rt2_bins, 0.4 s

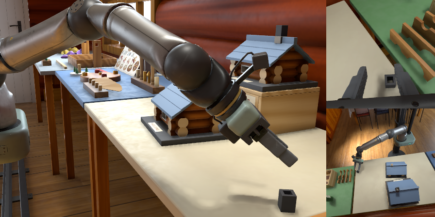R 530 -666 100, 67 -35 -65, -47 -88 0, 45. Base. Camera 116 -1075 317, 40 88 -25, 91 -41 1

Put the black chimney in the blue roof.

0 127 115 105 128 129 123 150 128 128 128
